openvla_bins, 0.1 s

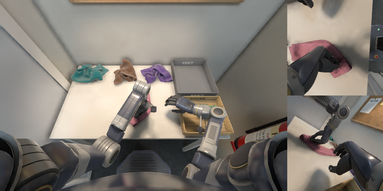R 159 71 692, -50 19 85, -71 -66 -27, 45, tips 15 16 124, 21 77 125, 4 77 125, -12 77 121, -28 79 109. L -41 126 717, -54 72 43, -61 2 -79, 0, tips 14 -40 125, 21 -46 124, 4 -50 126, -13 -47 122, -28 -49 109. Base. Head 0 58. Camera 1508, 0 -53 -85

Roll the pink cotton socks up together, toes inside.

128 128 128 128 128 128 121 128 128 128 128 128 128 128 128 128 128 128 128 128 128 128 129 128 129 128 128 128 0 128 128 128 128 128 128 128 128 128 128 128 128 128 128 128 128 128 128 128 128
